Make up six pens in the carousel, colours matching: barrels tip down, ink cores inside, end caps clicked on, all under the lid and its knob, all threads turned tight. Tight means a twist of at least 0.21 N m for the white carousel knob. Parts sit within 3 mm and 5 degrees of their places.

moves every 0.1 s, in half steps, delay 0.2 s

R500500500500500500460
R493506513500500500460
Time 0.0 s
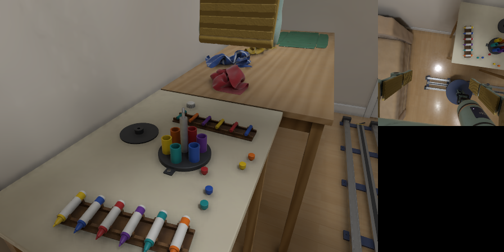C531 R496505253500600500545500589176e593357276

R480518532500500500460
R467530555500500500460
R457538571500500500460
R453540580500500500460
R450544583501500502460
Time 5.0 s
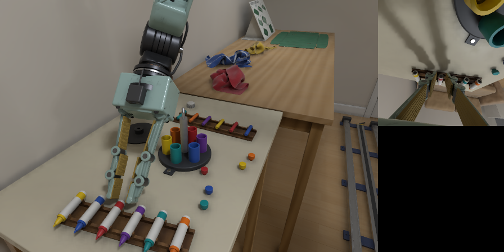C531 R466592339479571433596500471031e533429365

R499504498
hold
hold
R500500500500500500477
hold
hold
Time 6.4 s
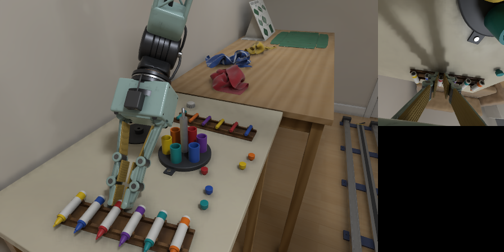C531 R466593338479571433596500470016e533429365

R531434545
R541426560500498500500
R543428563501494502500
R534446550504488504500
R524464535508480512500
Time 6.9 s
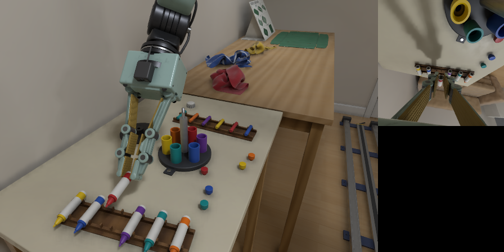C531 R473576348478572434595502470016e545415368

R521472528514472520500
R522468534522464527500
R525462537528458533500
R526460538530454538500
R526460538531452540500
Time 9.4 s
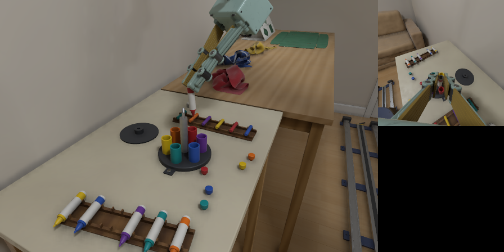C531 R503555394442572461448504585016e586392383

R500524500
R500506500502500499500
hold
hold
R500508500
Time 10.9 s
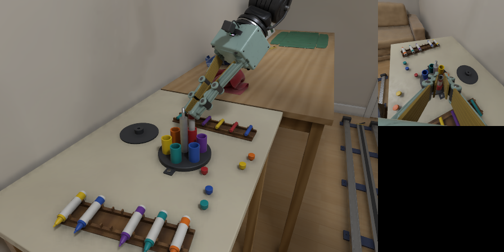C531 R504572394441571461445500583016e580404391

hold
hold
R500500500500500500510
hold
hold
hold
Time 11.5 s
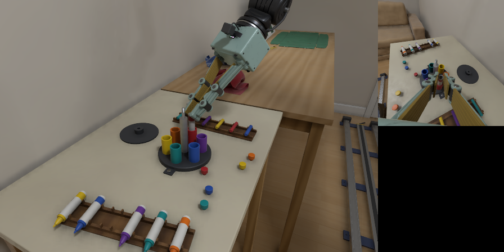C531 R504573394441571461445500583020e580404391

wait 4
R509482504
R515462508
R513444503
R504442489
R498444465
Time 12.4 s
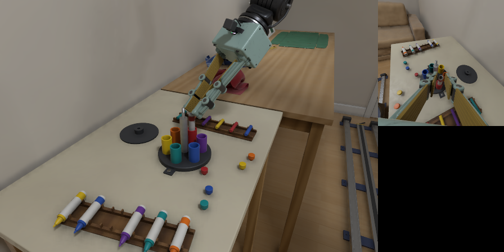C531 R506568395441571461445499584027e584399389

R498450447499500498504
R495470437496504496500
R496486439491510491500
R497496450486518485500
R499500458482524478500
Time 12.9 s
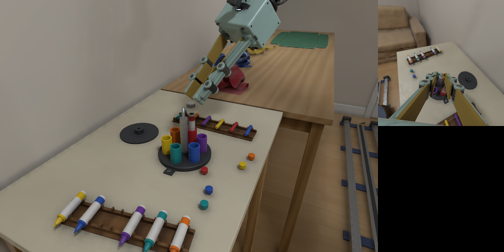C531 R505556384441572462447502585031e585388376

R499504458476532470500
R497506454473540464500
R497508454472542462500
R498508456472542462500
R498510461472542462500
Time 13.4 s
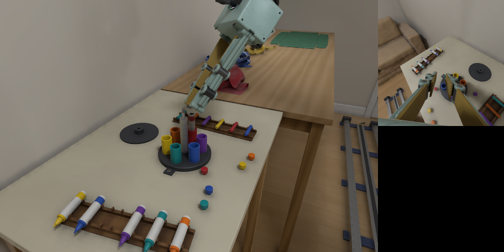C531 R505557372449578464478529593031e581383366

R500510460473542464500
R499512462475540463500
R497514463473540464500
R495514464473542464500
R498516465472542462500
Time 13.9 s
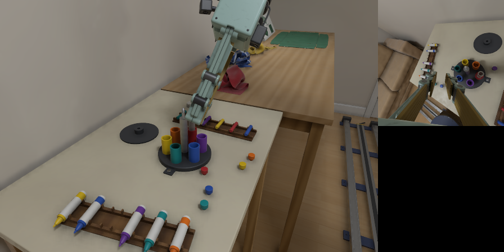C531 R505560362461584461525550583031e575383360

R499518462471544461500
R497522463470546462500
R496522462469548460500
R496526462468548458500
R497528463468548458500
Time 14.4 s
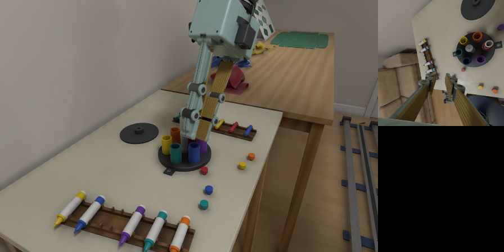C531 R504564352473584453571550550031e567388359

R495532464467550461500
R495534464467550461500
R494540465469550460500
R495542467470546463500
R495540473473540469500
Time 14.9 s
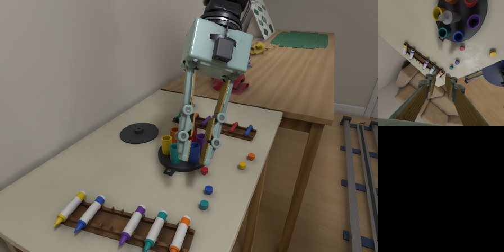C531 R503572343480578440597524500031e557400364

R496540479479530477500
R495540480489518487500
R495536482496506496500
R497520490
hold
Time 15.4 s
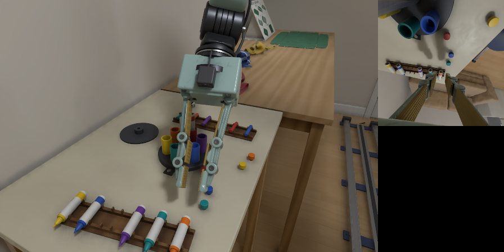C531 R501583336480571433596500471031e549412370

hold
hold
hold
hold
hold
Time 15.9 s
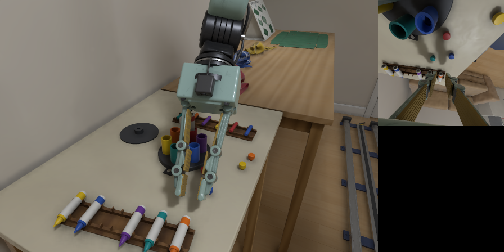C531 R501585335480571433596500471031e548413370

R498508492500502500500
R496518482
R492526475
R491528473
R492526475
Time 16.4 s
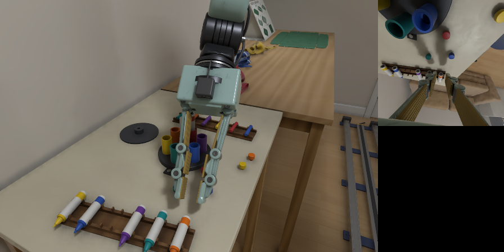C531 R501587333479571433596500470031e546415369

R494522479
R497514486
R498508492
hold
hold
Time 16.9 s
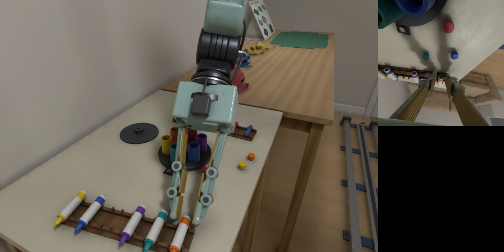C531 R499593328479571433596500470031e542419367

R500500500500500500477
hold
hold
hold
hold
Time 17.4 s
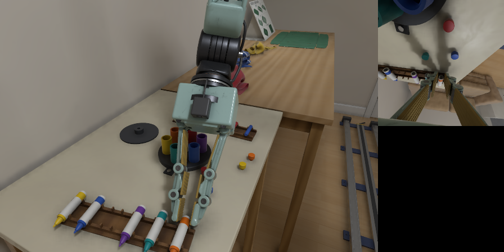C531 R499593328479571433596500470017e542419367

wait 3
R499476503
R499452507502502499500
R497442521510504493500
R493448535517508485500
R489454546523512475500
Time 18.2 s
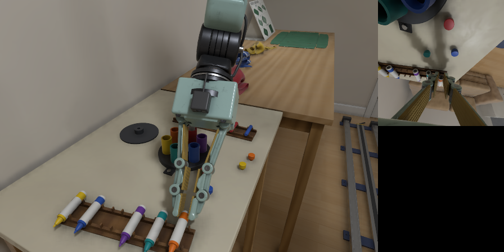C531 R499586329479572434595500469016e546411364

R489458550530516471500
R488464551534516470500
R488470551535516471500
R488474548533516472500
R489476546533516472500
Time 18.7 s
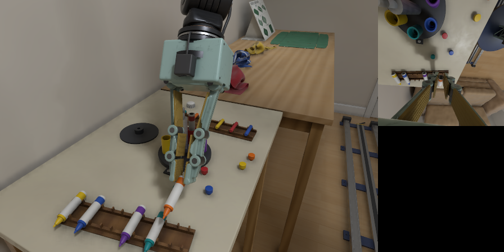C531 R497575341489588453589488456016e553395351

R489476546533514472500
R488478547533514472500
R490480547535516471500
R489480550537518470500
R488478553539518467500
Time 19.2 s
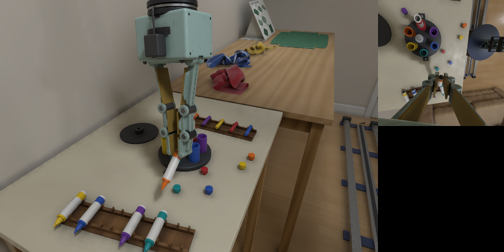C531 R494569353506597478578482440016e551391340

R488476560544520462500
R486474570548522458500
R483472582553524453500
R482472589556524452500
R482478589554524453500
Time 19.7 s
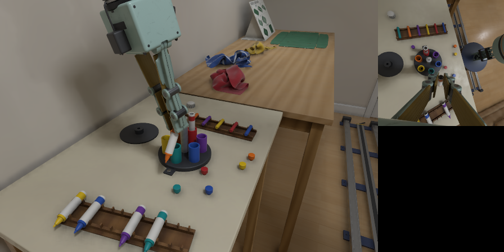C531 R491562368533594506559484421016e539401333

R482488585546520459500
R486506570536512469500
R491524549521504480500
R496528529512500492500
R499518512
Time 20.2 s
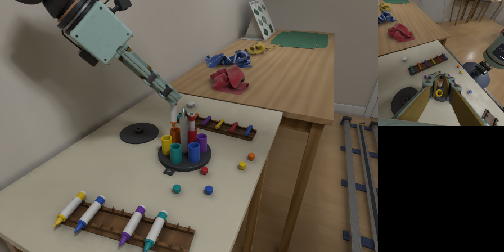C531 R487559388564572525539498408016e521427337

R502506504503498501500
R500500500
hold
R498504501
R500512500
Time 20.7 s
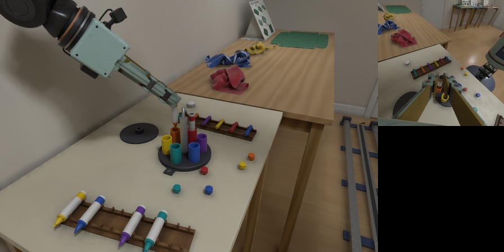C531 R487562391565570529540500408016e519429337

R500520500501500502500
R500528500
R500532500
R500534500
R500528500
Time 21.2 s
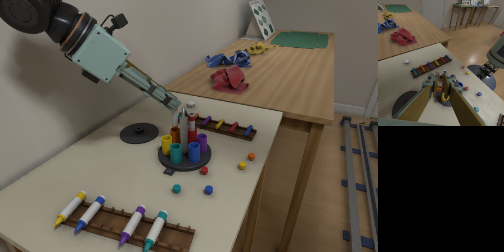C531 R487566391565570529540501408016e518432337

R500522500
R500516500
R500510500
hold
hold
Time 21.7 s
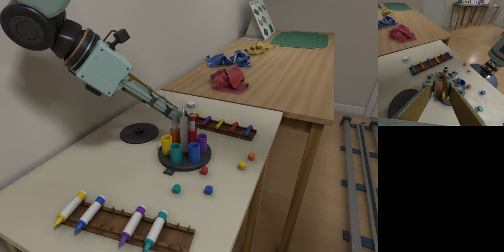C531 R487573391565570529540501408016e516435338

R500500500500500500510
hold
hold
hold
hold
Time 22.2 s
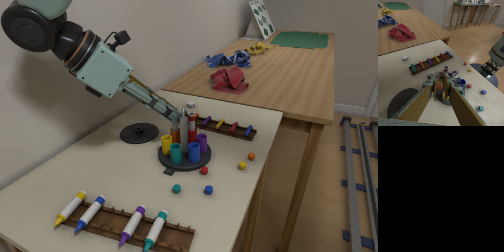C531 R487573391565571529540501408025e516435338

hold
R491482496
R484464490
R484464481499500503500
R492482475496498504500
R496498466487492511500
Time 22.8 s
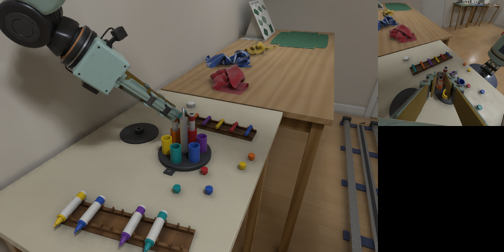C531 R485568389564571529540501408027e517433336

R495506460479486520504
R495510449466482530500
R494516443454478539500
R495518440448474544500
R494518443447474547500
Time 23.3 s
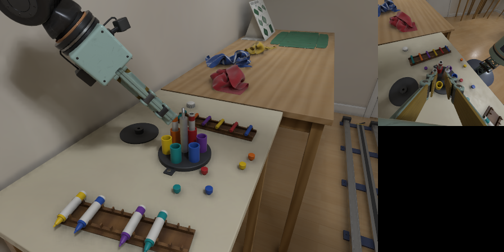C531 R483569379550584522551492414031e526416333

R493516450449478546500
R495512458452480542500
R496512462456482538500
R495512464459482534500
R494514465460482531500
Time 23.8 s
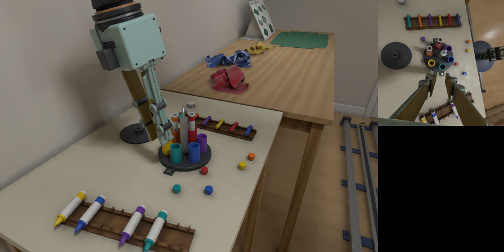C531 R482574365515599492573483434031e542402341

R495512467460484531500
R495514464461484533500
R495516462459482534500
R495518460459482534500
R495520458459482534500
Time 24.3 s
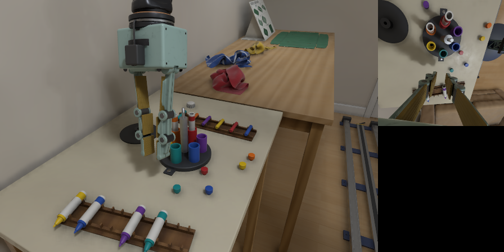C531 R481577355494593463587487452031e546404354

R495520455459482534500
R494524456465484529500
R494526465476490519500
R496520475487496511500
R499512489494500505500
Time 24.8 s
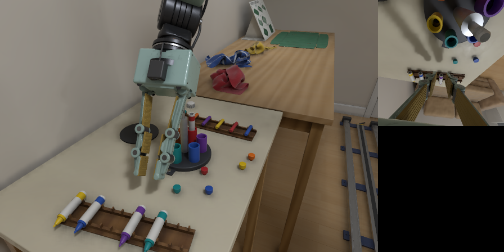C531 R480583345481574436595499470031e542417367

hold
R500500500
hold
hold
R498508492
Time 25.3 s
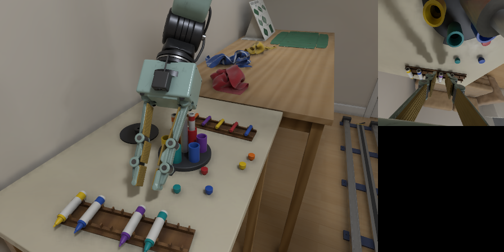C531 R479585342479571433596501470031e541420368

R496518482499500498500
R492526475
R491528473
R492526475
R494524479
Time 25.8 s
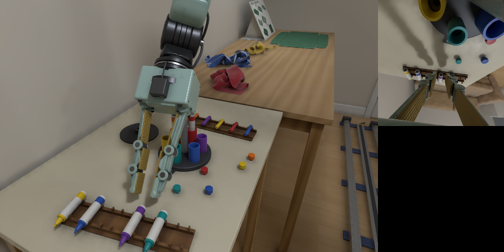C531 R478589338480571433596499471031e538423367

R496514487
R498508492
hold
hold
hold
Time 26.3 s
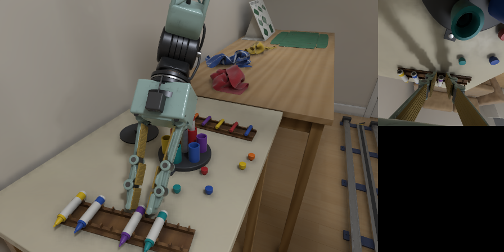C531 R477593334480571433596499470031e535425365

R500498500500500500477
hold
hold
hold
hold
hold
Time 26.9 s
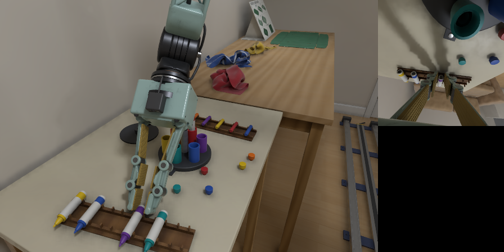C531 R477593334479571433596500470017e535425365

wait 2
R502482504
R504464507
R510460515502496504500
R514470520504490509500
R518474527511478517500
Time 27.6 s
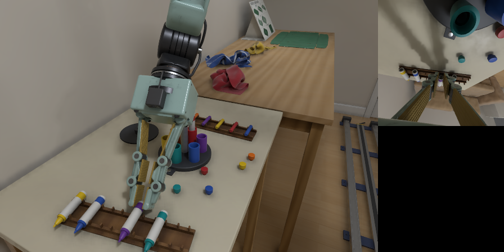C531 R477588335479571433595500470016e538420365

R523472533517470525500
R526470538523460533500
R527468540528454538500
R527468540531450540500
R527472540531448540500
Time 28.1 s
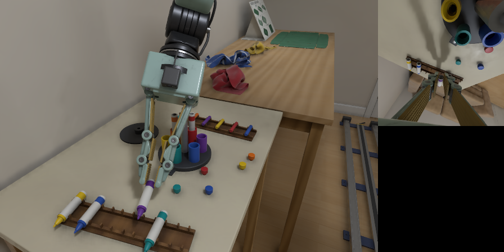C531 R483581344478575438597525496016e547411365

R525472541531450540500
R526474538530450541500
R525474537530452541500
R524476535530452541500
R522476534529454539500
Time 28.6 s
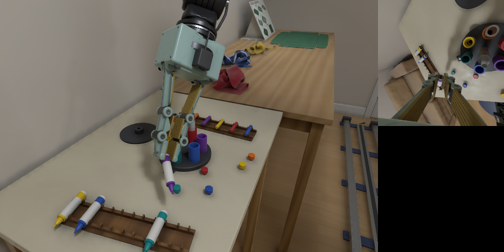C531 R490573354473582449571553547016e558399364

R522476534528454538500
R522478534527456536500
R521480532526458534500
R521480532526458534500
R522478534525458537500
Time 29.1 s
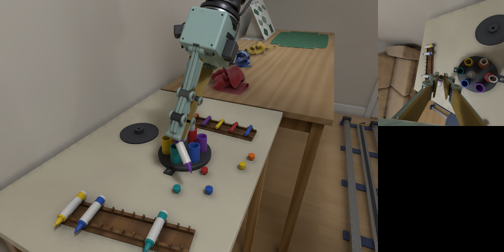C531 R495567363463582456524554581016e568392365

R524480535525456537500
R525480537525456537500
R526478538526456538500
R529480544527454540500
R530482547525454541500
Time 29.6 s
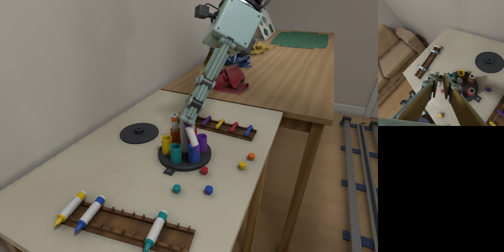C531 R501562372453578459475533591016e577389371

R530490546522458534500
R526500538518468527500
R519514529510482515500
R513524521504494507500
R505520511
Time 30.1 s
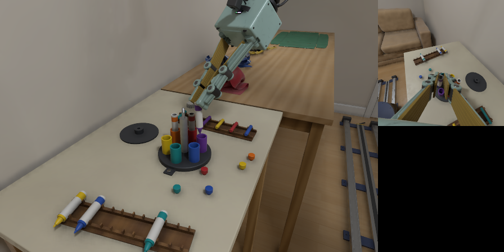C531 R509559383445571456439502579016e585392382

hold
R502500499502500499500
hold
R500500500
hold
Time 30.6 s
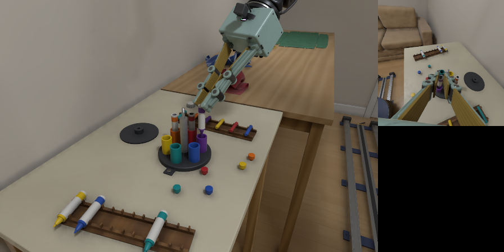C531 R510562385444570456438500579016e585394384

R500508500
R500516500
R500526500501500502500
R501530502
R501532502
